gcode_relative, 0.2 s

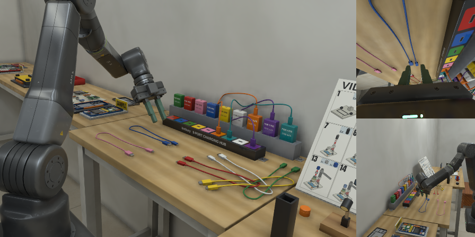R 516 116 72, 3 -57 -82, 99 -12 12, 26. Base. Camera -130 -672 385, 65 70 -29, 74 -67 4

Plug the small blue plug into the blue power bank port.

G91 G1 X2.8 Y-21.3 Z-10.2 A-6.4 B5.1 C3.0 S25.9
